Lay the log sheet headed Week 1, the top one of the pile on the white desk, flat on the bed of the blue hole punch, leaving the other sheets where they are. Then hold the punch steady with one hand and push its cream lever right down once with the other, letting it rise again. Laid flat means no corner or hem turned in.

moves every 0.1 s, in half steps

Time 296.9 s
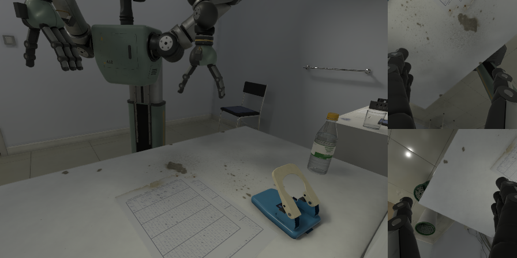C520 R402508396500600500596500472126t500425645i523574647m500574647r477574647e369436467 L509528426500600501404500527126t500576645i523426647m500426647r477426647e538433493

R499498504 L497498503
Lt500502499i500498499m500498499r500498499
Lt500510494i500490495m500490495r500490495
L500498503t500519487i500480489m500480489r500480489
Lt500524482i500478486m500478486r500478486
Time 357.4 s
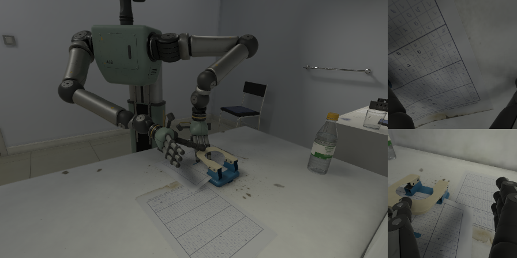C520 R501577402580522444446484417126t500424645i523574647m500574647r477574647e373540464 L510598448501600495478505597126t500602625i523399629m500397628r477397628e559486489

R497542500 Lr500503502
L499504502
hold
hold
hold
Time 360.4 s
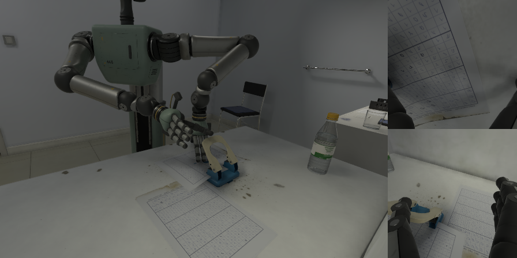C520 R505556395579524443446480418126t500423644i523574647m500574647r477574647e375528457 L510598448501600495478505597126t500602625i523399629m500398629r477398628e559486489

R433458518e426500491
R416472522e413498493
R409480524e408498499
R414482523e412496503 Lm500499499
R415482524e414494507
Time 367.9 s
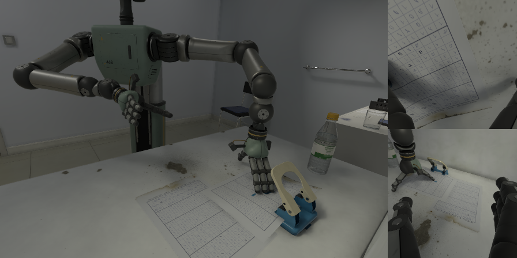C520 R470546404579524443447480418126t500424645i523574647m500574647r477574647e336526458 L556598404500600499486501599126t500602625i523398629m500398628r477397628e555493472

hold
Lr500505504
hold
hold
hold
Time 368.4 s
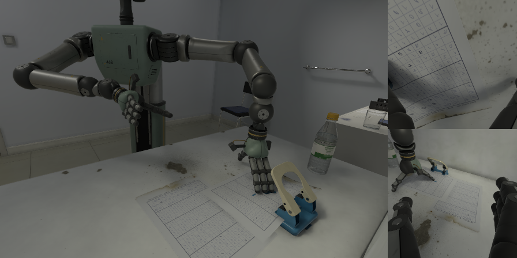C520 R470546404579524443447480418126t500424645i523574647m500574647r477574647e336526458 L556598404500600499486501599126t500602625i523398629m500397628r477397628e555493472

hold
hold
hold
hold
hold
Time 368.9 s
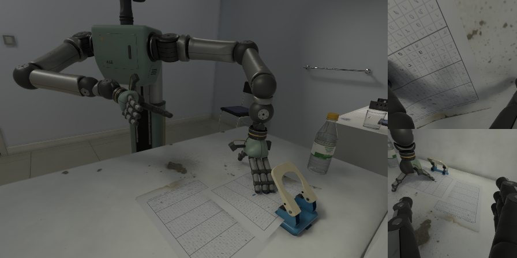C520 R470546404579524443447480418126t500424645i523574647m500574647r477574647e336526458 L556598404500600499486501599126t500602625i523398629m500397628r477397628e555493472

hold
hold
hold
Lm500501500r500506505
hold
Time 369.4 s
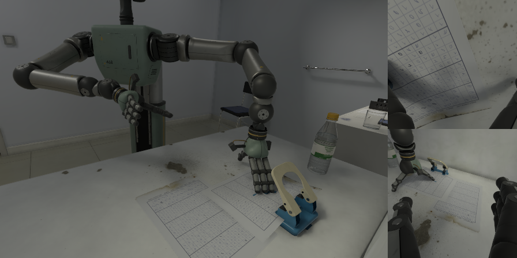C520 R470546404579524443447480418126t500424645i523574647m500574647r477574647e336526458 L556598404500600499486501599126t500602625i523398629m500397628r477397628e555493472

hold
hold
hold
Lm500499500
hold
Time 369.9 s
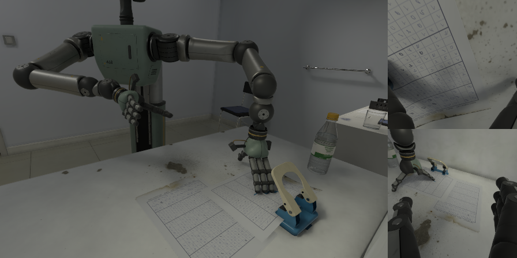C520 R470546404579524443447480418126t500424645i523574647m500574647r477574647e336526458 L556598404500600499486501599126t500602625i523398629m500397628r477397628e555493472

hold
Lm500502501r500507506
Lr500508506
L500506506507500501500m500503501
hold
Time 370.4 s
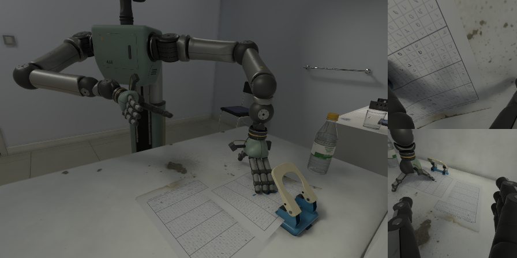C520 R470546404579524443447480418126t500424645i523574647m500574647r477574647e336526458 L556598404500600499486501599126t500602625i523398629m500398628r477397628e555493472

hold
hold
hold
hold
Lm500499499
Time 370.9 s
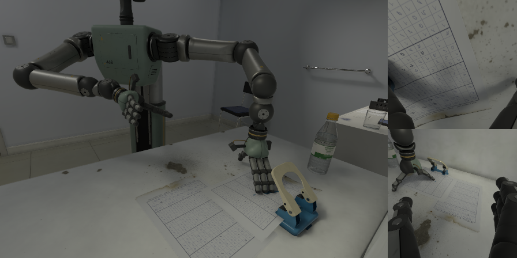C520 R470546404579524443447480418126t500424645i523574647m500574647r477574647e336526458 L556597404500600499486501599126t500602625i523398629m500399629r477399629e555493472

hold
Lr500505504
Lm500499499
L498502509m500499499
L498488509
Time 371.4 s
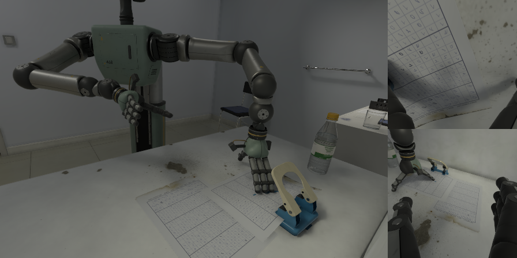C520 R470546404579524443447480418126t500424645i523574647m500574647r477574647e336526458 L556597405500600499486501599126t500602625i523398629m500398629r477398629e555493472

L498472509
L496460510
L494454516r500498499
L495452527r500495497
L496452541r500495497
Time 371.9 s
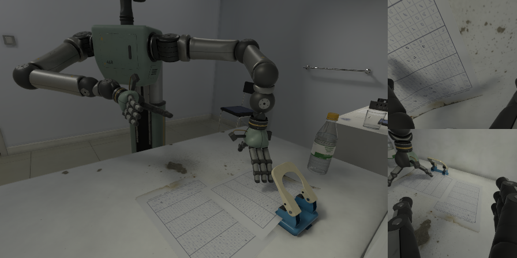C520 R470546404579524443447480418126t500424645i523574647m500574647r477574647e336526458 L555588408500600502486498599126t500602625i523398629m500399629r477400631e556490476

L497450558r500498498
L496448568m500499499r500500499
L495448570r500499499
L494450564r500496496e505468555
L496460550r500495495e501466541
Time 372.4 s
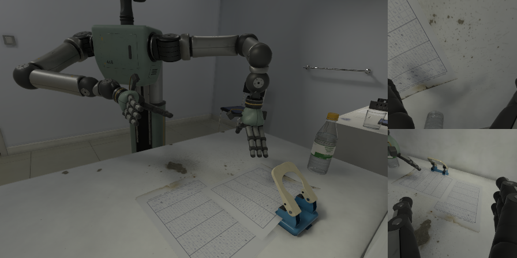C520 R470546404579524443447480418126t500424645i523574647m500574647r477574647e336526458 L555575424500600502486498599126t500602625i523398629m500399629r477399631e559482493

L497474534e499474523
L497488516e499486510
L500496506r500496496
hold
hold
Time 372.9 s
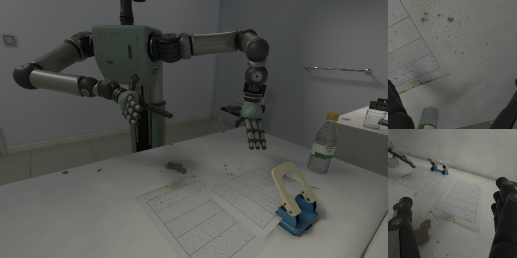C520 R470546404579524443447480418126t500424645i523574647m500574647r477574647e336526458 L555571428499600502486498599126t500602625i523398629m500399629r477398630e559478497

L497498503
hold
hold
hold
hold
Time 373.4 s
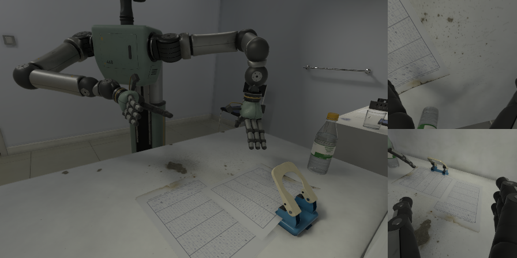C520 R470546404579524443447480418126t500424645i523574647m500574647r477574647e336526458 L554571428499600502486497599126t500602625i523398629m500399629r477398630e559478497

hold
hold
hold
hold
hold
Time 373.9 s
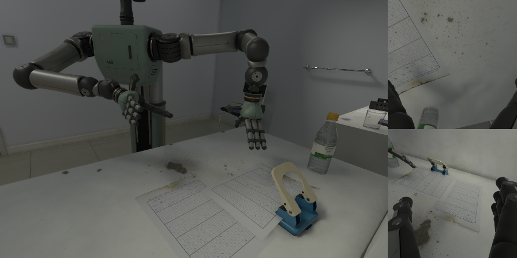C520 R470546404579524443447480418126t500424645i523574647m500574647r477574647e336526458 L554571428499600502486497599126t500602625i523398629m500399629r477398630e559478497

done
